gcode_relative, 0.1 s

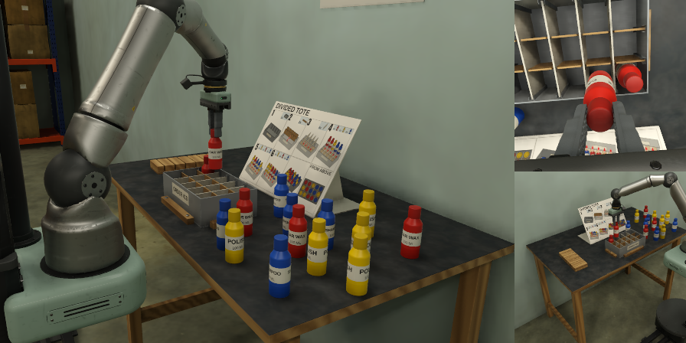R 487 338 208, -1 0 -100, 0 100 0, 25. Base. Camera -97 -867 482, 50 82 -28, 86 -52 1

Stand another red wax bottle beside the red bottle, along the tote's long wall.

G91 G1 X0.1 Y0.1 Z-0.4 A0.0 B0.0 C0.0 S0.0
